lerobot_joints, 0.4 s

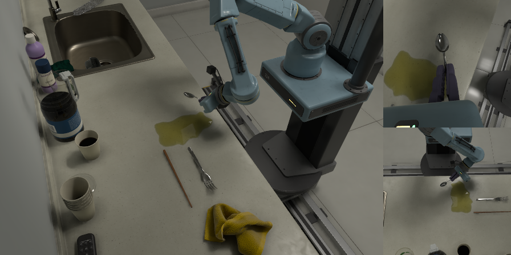R joints 15 59 56 121 -137 115 -59, 529 55 61, 41 -67 -62, -86 -51 -2, 5. Torso joints 539. Camera 923 852 840, -28 -64 -72, -92 40 0
{"j1.pos": 14.8, "j2.pos": 58.6, "j3.pos": 55.6, "j4.pos": 121.1, "j5.pos": -136.5, "j6.pos": 115.0, "j7.pos": -59.4, "grip.pos": 7, "t1.pos": 538.8}

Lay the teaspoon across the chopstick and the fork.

{"j1.pos": 14.7, "j2.pos": 58.3, "j3.pos": 55.7, "j4.pos": 121.0, "j5.pos": -136.4, "j6.pos": 115.4, "j7.pos": -60.1, "grip.pos": 4, "t1.pos": 537.7}
